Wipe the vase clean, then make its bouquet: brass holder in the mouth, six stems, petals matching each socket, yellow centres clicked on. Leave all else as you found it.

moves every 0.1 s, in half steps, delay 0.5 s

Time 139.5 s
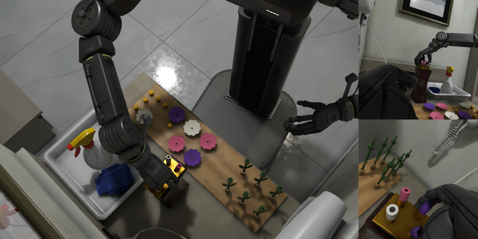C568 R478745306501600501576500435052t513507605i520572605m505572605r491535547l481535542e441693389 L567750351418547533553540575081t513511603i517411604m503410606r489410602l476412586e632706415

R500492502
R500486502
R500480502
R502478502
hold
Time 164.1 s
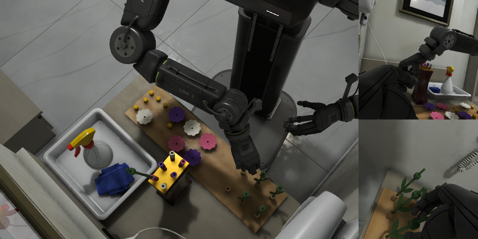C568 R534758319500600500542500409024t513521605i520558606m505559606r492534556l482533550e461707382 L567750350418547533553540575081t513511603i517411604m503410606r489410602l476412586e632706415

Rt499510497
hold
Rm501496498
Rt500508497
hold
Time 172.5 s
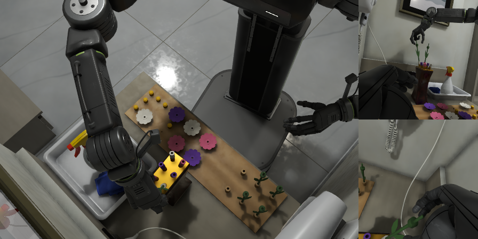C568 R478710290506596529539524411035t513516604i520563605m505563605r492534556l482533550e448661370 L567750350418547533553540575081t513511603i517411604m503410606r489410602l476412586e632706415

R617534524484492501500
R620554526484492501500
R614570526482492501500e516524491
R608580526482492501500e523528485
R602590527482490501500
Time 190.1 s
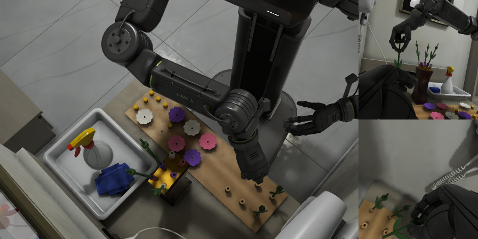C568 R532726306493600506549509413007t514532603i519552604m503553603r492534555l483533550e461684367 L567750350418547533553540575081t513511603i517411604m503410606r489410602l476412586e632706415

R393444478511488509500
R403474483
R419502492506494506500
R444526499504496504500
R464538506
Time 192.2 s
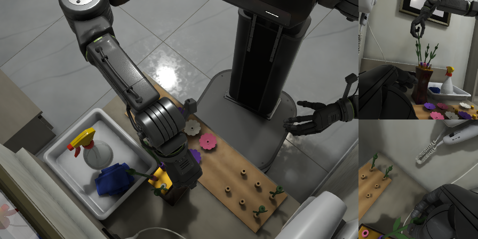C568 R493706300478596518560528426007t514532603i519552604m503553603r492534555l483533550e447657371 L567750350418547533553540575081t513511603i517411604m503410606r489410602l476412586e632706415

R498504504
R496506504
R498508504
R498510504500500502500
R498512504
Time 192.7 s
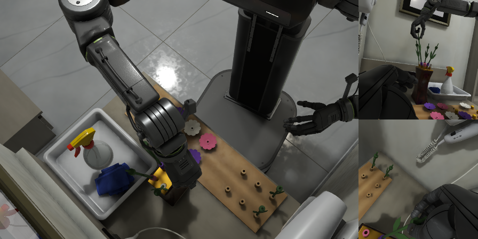C568 R492707300478596519560528426007t514532603i519552604m503553603r492534555l483533550e447657371 L567750350418547533553540575081t513511603i517411604m503410606r489410602l476412586e632706415

R498512506
R498514506500500502500
R498514506
R498514506
R498514506
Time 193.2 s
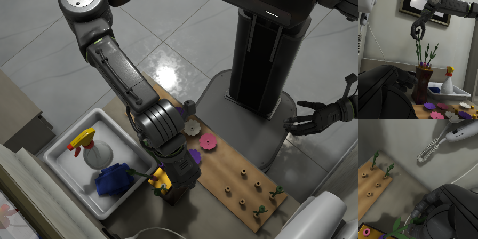C568 R492709300477596519560529426007t514532603i519552604m503553603r492534555l483533550e447658371 L567750350418547533553540575081t513511603i517411604m503410606r489410602l476412586e632706415

R498512506
R496510506
R498506504498498500500
hold
hold
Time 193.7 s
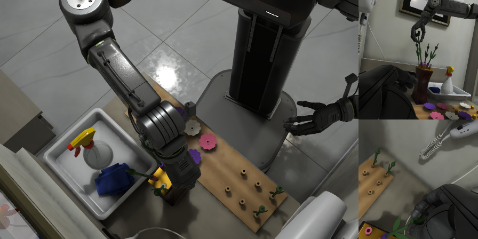C568 R492712301476595519560530426007t514532603i519552604m503553603r492534555l483533550e447659371 L567750350418547533553540575081t513511603i517411604m503410606r489410602l476412586e632706415

R500500502500500500500
hold
hold
Rt500504498i500498499m500498499
Rt500501500i500499500m500499500
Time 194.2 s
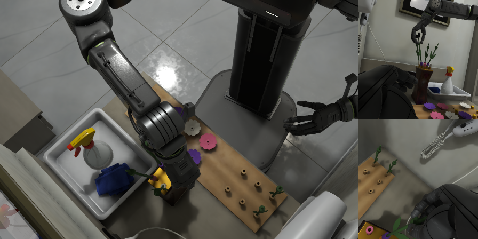C568 R491714301476595518560529426007t514532603i519552604m503553603r492534555l483533550e446660372 L567750350418547533553540575081t513511603i517411604m503410606r489410602l476412586e632706415

Rt500499500i500501500m500501500
Rt500498500i500502500m500502500
Rt500498500i500503500m500503500
Rt500497500i500503500m500503500
Rt500488501i500509501m501509501
Rt499487501
Rm502504501
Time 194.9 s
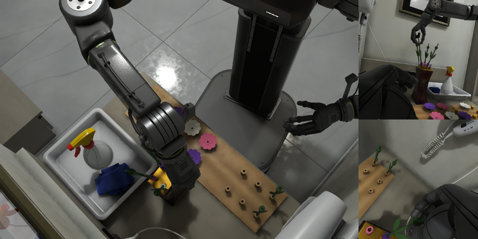C568 R491714301476595518560529426011t514531603i519554604m503555604r492534555l483533550e446660372 L567750350418547533553540575081t513511603i517411604m503410606r489410602l476412586e632706415

Ri501501501m502501501
Rt500497500
Rt500498500
Ri500501500
Ri500501500
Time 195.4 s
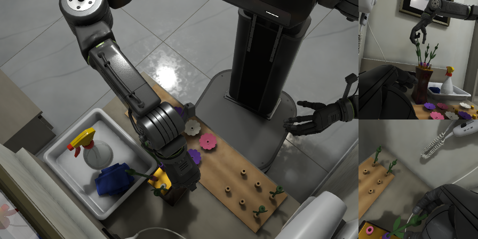C568 R491714301476595518560529426032t513518604i519563605m504563605r492534555l483533550e446660372 L567750350418547533553540575081t513511603i517411604m503410606r489410602l476412586e632706415

R502486502
R508466498e508476494
R516446493
R521436489498502500500
R537448486498502498500
R561468481496504494500
R587498477494504492500
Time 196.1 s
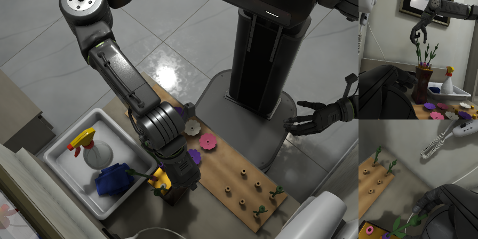C568 R491713301476595518560529426035t513515604i520564606m505563605r492534555l483533550e446660372 L567750350418547533553540575081t513511603i517411604m503410606r489410602l476412586e632706415

R605528474489506489500
R613556476487508487500e556532467
R611574478485510485500
R607586480485510483500
R601594483485510483500e557580481
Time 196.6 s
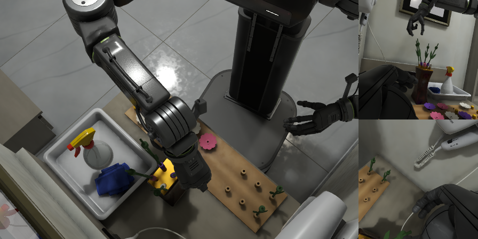C568 R501704297478596517560527424035t513515604i520564606m505563605r492534555l483533550e452655367 L567750350418547533553540575081t513511603i517411604m503410606r489410602l476412586e632706415

R597600483485510483500e561596487
R591606485485510483500e562608497
R583608486485510485500e564602503
R573608488487508487500
R556598493489506491500
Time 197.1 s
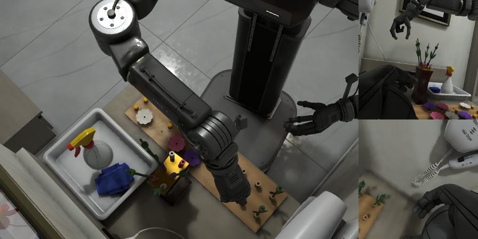C568 R523718292489599510557514419035t513515604i520564606m505563605r492534555l483533550e464664361 L567750350418547533553540575081t513511603i517411604m503410606r489410602l476412586e632706415

R536582498e545566514
R516558501e529552514
hold
R500514502
hold
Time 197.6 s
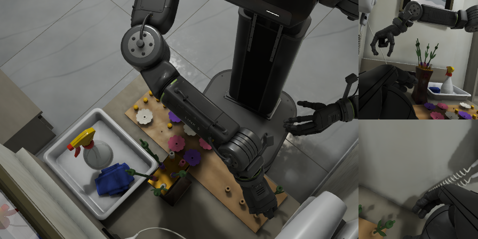C568 R539739288499600502552502415035t513515604i520564606m505563605r492534555l483533550e477683360 L567750350418547533553540575081t513511603i517411604m503410606r489410602l476412586e632706415

hold
hold
R498512502t500503500i500496500m500497500
R498526502i500498500m500499500
R498542502t500508499i499496499m500497499r500500499l500500499
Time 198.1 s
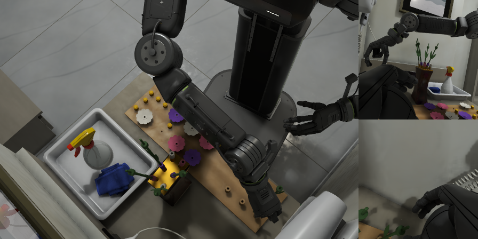C568 R542747287500600500552500415035t513515604i520564606m505563605r492534555l483533550e480689362 L567750350418547533553540575081t513511603i517411604m503410606r489410602l476412586e632706415

R498548502t499500500i500499500m500499500r500500501l499500500
R500546502t500503500i500497500m500497500r500501500l500500499
R500538502t500499500i500499500m500499500r500500501l500500501
R500524504t500503500i500498500m500499500
Rt500499500i500501500
hold
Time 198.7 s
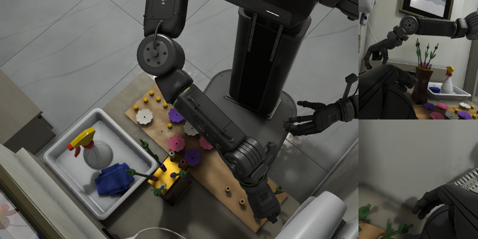C568 R541751287500600500552500415027t513520604i520560605m505561605r492534555l482533550e482692363 L567750350418547533553540575081t513511603i517411604m503410606r489410602l476412586e632706415

R498500502i500501500
hold
hold
Rt500503501i499498501m499498501
Rt501509499i499495499m499495499
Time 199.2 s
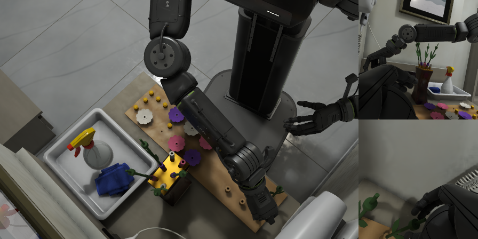C568 R542758287500600500552500415026t513520604i520559605m505559605r492534556l482533550e485694364 L567750350418547533553540575081t513511603i517411604m503410606r489410602l476412586e632706415

Rt501510498
Rt501510498i500495499m499495498
Rt501509498i500495499m499495498
Rt501507499i500495499
Rt500508498i499495499m500495498
Rt500510497
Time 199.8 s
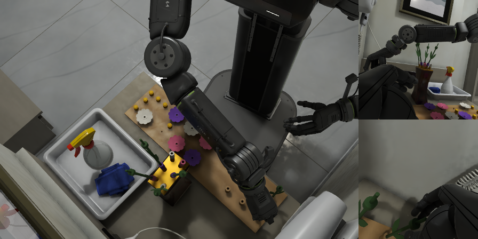C568 R542758287500600500552500414019t513524604i519556605m504556605r492534556l482533550e485694364 L567750350418547533553540575081t513511603i517411604m503410606r489410602l476412586e632706415

hold
Ri499496498
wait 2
R500476502
R498452504
R491432515498500500500
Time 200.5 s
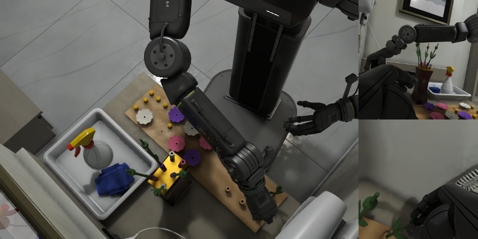C568 R542758287500600500552500414008t514532603i519553605m503553603r492534556l482533550e485694364 L567750350418547533553540575081t513511603i517411604m503410606r489410602l476412586e632706415

R480424529496498500500
R465416548494494500500e408468511
R449408567492492500500e389464522
R436404580490490501500e378460533
R429402588488488503500
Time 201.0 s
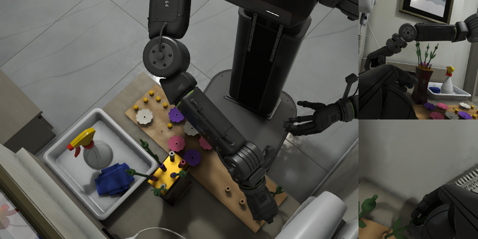C568 R541754287500600500552500414008t514532603i518553604m503553603r492534556l482533550e482693363 L567750350418547533553540575081t513511603i517411604m503410606r489410602l476412586e632706415

R425402588488486503500
R421404588486486503500
R419406588486484503500
R414408587486484505500
R410410585486484505500
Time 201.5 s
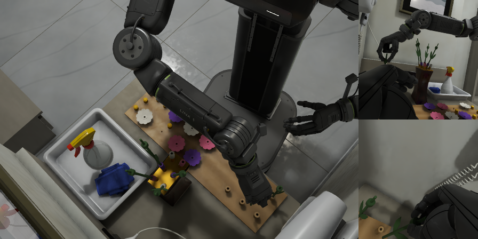C568 R533737298499600494555496417008t514532603i518553604m503553603r492534556l482533550e460686368 L567750350418547533553540575081t513511603i517411604m503410606r489410602l476412586e632706415

R406412583486484505500
R402416581488486503500e412440607
R396422576488486503500e418438619
R391432568488488503500
R389448556490488503500
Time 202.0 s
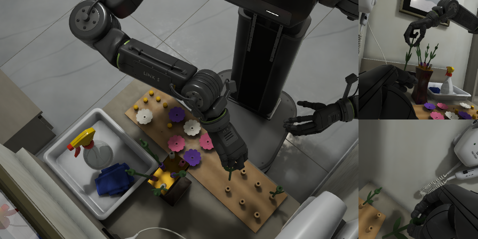C568 R517718314498599484563489423008t514532603i518553604m503553603r492534556l482533550e439677382 L567750350418547533553540575081t513511603i517411604m503410606r489410602l476412586e632706415

R400474537492490502500
R419502516494492502500
R448528499
R472540492
R489532491
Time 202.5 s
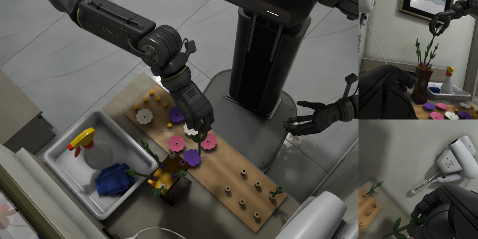C568 R499703328498597475570484430008t514532603i518553604m503553603r492534556l482533550e426668401 L567750350418547533553540575081t513511603i517411604m503410606r489410602l476412586e632706415

hold
R500506498
hold
hold
hold
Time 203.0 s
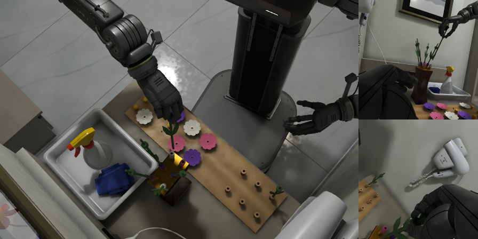C568 R484703331498596471574482435008t514532603i518553604m503553603r492534556l482533550e421667416 L567750351418547533553540575081t513511603i517411604m503410606r489410602l476412586e632706415

R500502502
R498506504
R498508504
R498508504
R500506502
R500506500
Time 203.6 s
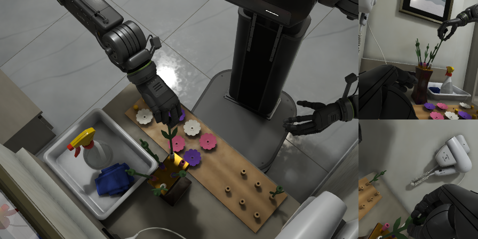C568 R484706330498596471574482435008t514532603i518553604m503553603r492534556l482533550e421668415 L567750350418547533553540575081t513511603i517411604m503410606r489410602l476412586e632706415

R502506500
R502506500
R502506500
R500506500
R500506500
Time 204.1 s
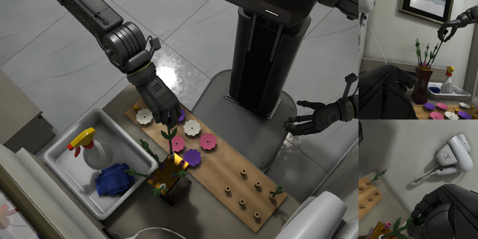C568 R483707331498596471574482435008t514532603i518553604m503553603r492534556l482533550e421669416 L567750350418547533553540575081t513511603i517411604m503410606r489410602l476412586e632706415

R502508498
R502510498
R502512498
R502512498498500502500
R502514498
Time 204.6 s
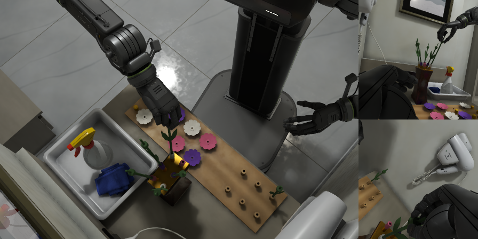C568 R483709330498596471574482435008t514532603i518553604m503553603r492534556l482533550e421669416 L567750350418547533553540575081t513511603i517411604m503410606r489410602l476412586e632706415

R502514498
R502514498
R502512498
R500512498
R500510498
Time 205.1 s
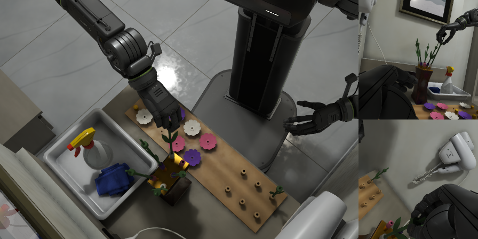C568 R484711330497596471574482435008t514532603i518553604m503553603r492534556l482533550e421671415 L567750350418547533553540575081t513511603i517411604m503410606r489410602l476412586e632706415

hold
hold
hold
hold
Rt500505498i500498499m500498499
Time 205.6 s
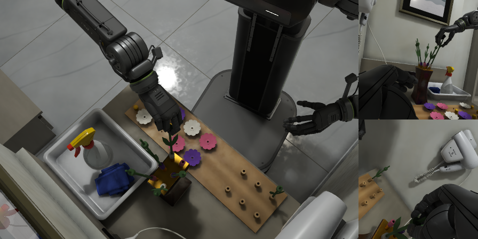C568 R484714329497595470574482435008t514532603i518553604m503553603r492534556l482533550e422672414 L567750350418547533553540575081t513511603i517411604m503410606r489410602l476412586e632706415

Rt500501500i500499500m500499500
Rt500499500i500501500m500501500
Rt500498500i500502500m500502500
Rt500498500i500502500m500502500
Rt500497500i500503500m500503500
Rt500489501i500509501m500508501
Rt499488501i501508501m501508501
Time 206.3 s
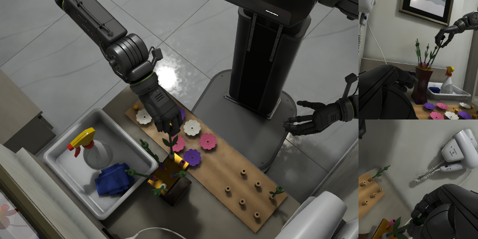C568 R484715329497595470574482435009t514531603i518554604m503553604r492534556l482533550e422672414 L567750350418547533553540575081t513511603i517411604m503410606r489410602l476412586e632706415

Rt499490501i501505501m502505501
Rt499494500i501501500
Rm501501500
hold
hold
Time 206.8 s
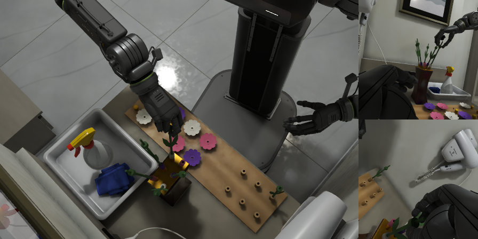C568 R484715329497595470574482435023t514524604i519560605m503560604r492534556l482533550e422672414 L567750350418547533553540575081t513511603i517411604m503410606r489410602l476412586e632706415

Rm501500500
R502490504
R503468512
R505446518
R509430522502502500500e492462506
R527432517
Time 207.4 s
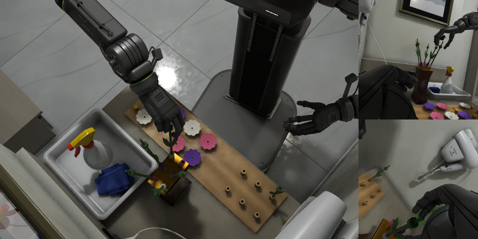C568 R484715329497595470574482435035t513516604i520563605m505564605r492534556l482533550e422672414 L567750350418547533553540575081t513511603i517411604m503410606r489410602l476412586e632706415

R554444505506504500500
R584468490508504498500
R609494474510506497500
R622518461510506497500
R628538453512508497500
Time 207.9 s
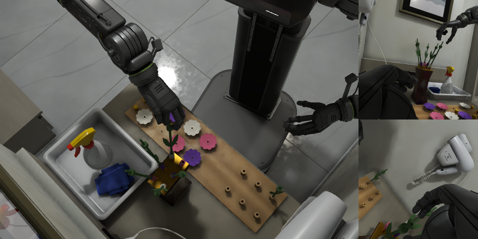C568 R485705331497596471573483434035t513516604i520563605m506563605r492534556l482533550e421668415 L567750350418547533553540575081t513511603i517411604m503410606r489410602l476412586e632706415

R627550449512508497500e585534373
R623560447514508497500
R619566448514508497500
R615572446514510497500
R613578446514510497500
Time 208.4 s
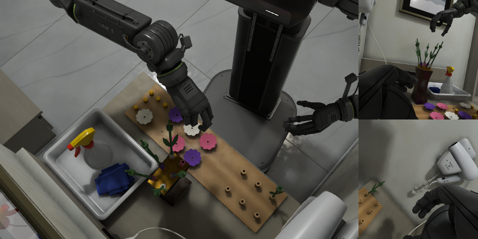C568 R505704326497597478571486430035t513516604i520563605m506563605r492534556l482533550e429669394 L567750350418547533553540575081t513511603i517411604m503410606r489410602l476412586e632706415

R609582446514510495500
R605586446512508495500
R601590447512508497500e616542454
R593592449510508497500e616540462
R584594453508506498500e611542474
